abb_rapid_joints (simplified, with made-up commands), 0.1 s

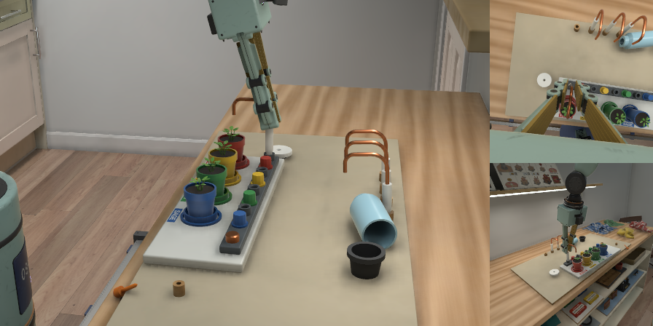R joints -4 14 131 -16 22 39, 612 6 993, 24 -9 -97, -35 -94 0, 20. Torso joints 31. Base. Camera 347 -1257 1412, 16 91 -37, 98 -17 -1
MoveAbsJ [-4.2,13.7,131.4,-16.4,22.4,38.9], v10, fine, tool0;
g_MoveTo 20.1;
Set_torso [30.8];
Set_base [0.0,0.0,0.0];

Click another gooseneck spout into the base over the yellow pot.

MoveAbsJ [-3.8,13.0,131.2,-15.3,22.6,37.5], v50, fine, tool0;
g_MoveTo 26.0;
Set_base [-0.1,-0.2,0.0];
